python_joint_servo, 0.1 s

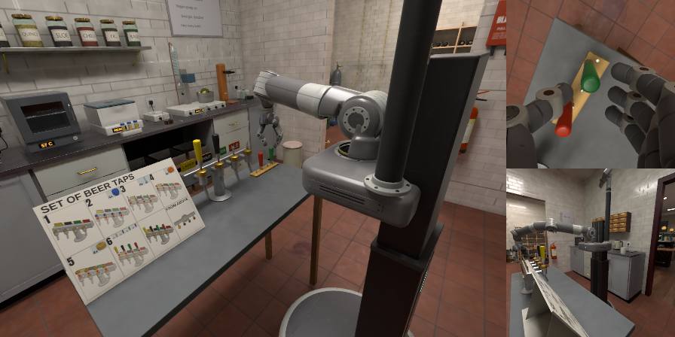R joints 1 79 -66 56 37 92 72, 702 -327 941, -3 -2 -100, -87 -50 4, 42, tips 0 -34 175, 30 32 178, 0 32 178, -30 31 178. Torso joints 847. Base. Camera -190 668 1392, 66 -62 -42, -70 -71 -6
arm.servo_j([0.014, 1.378, -1.147, 0.974, 0.644, 1.608, 1.250])
arm.gripper.move(0.042)
arm.move_thumb(0.000, -0.034, 0.175)
arm.move_index(0.030, 0.032, 0.178)
arm.move_middle(0.000, 0.032, 0.178)
arm.move_ring(-0.030, 0.031, 0.178)
torso.move(0.847)
base.move(0.000, 0.000, 0.000)

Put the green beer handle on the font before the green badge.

arm.servo_j([0.016, 1.401, -1.134, 0.976, 0.669, 1.572, 1.263])
arm.move_middle(0.000, 0.031, 0.178)
